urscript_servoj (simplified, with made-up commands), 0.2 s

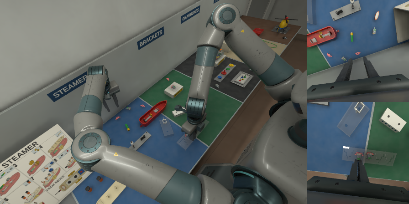R joints 124 1 -118 130 -73 48 113, 347 31 38, -4 -1 -100, -1 -100 1, 4. L joints 105 28 -101 69 -81 86 -151, 766 220 138, 12 -1 -99, 19 98 2, 44. Torso joints 569. Base. Camera 173 387 786, 51 -40 -76, -70 -70 -11
right: servoj([2.1701, 0.0127, -2.0675, 2.2658, -1.2706, 0.8418, 1.9767])
right: rq_move(247)
left: servoj([1.8332, 0.4895, -1.7561, 1.2070, -1.4117, 1.4971, -2.6300])
left: rq_move(168)
set_torso([0.569])
set_base([0.000, 0.000, 0.0000])

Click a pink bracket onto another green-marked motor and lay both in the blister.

right: servoj([2.1128, 0.0353, -2.0766, 2.2276, -1.2286, 0.8581, 1.8978])
right: rq_move(255)
left: servoj([1.8322, 0.4895, -1.7563, 1.2063, -1.4121, 1.4966, -2.6307])
set_base([0.000, 0.000, 0.0001])
